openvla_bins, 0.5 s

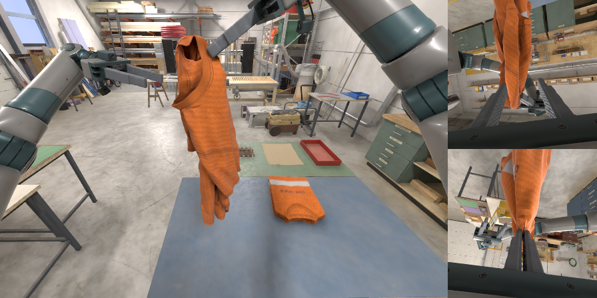R -23 -221 377, -81 53 23, 10 52 -85, 3. L -208 -198 483, 94 30 -15, 29 -50 82, 63. Base. Head 0 31. Camera 1678, 0 -85 -53

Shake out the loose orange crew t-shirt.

137 141 106 128 108 116 0 150 154 93 128 135 132 119 128 128 128 128 128
